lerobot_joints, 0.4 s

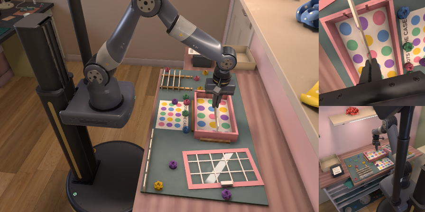R joints 5 41 78 1 62 85, 554 -36 97, -1 2 -100, -100 0 1, 3. Torso joints 500. Base. Camera 391 -794 734, -8 75 -66, 99 10 0
{"j1.pos": 4.7, "j2.pos": 41.1, "j3.pos": 77.8, "j4.pos": 1.2, "j5.pos": 61.6, "j6.pos": 84.6, "grip.pos": 3, "t1.pos": 500.0, "forward.pos": 0.0, "left.pos": 0.0, "turn_left.pos": 0.0}

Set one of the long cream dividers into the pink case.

{"j1.pos": 3.2, "j2.pos": 45.1, "j3.pos": 71.6, "j4.pos": 1.2, "j5.pos": 63.8, "j6.pos": 86.7, "grip.pos": 3, "t1.pos": 500.0, "forward.pos": 0.0, "left.pos": -0.2, "turn_left.pos": 0.0}
